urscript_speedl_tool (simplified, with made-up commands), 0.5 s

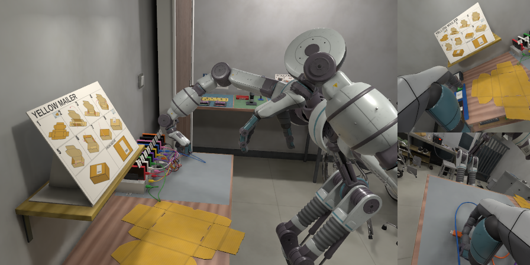R -76 809 1758, 5 100 7, 78 0 -63, 0, tips 25 49 132, 28 65 134, 9 54 85. L 211 346 846, 0 100 0, 100 0 10, 119, tips 21 14 152, 30 -130 154, 6 -130 154. Base. Camera 825, 1 35 94, 100 -2 0

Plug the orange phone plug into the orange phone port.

right: speedl(in_tool([0.000, 0.001, -0.004, 0.00, 0.00, 0.00]), a=5)
right: rq_move(255)
right: set_thumb([-0.002, -0.014, 0.011])
right: set_index([-0.002, 0.012, 0.011])
right: set_middle([0.000, 0.002, -0.012])
left: speedl(in_tool([0.000, 0.000, 0.000, 0.00, 0.00, 0.00]), a=5)
left: rq_move(0)
left: set_thumb([0.000, 0.000, 0.000])
left: set_index([0.000, 0.000, 0.000])
left: set_middle([0.000, 0.000, 0.000])
set_base([0.000, 0.000, 0.000])
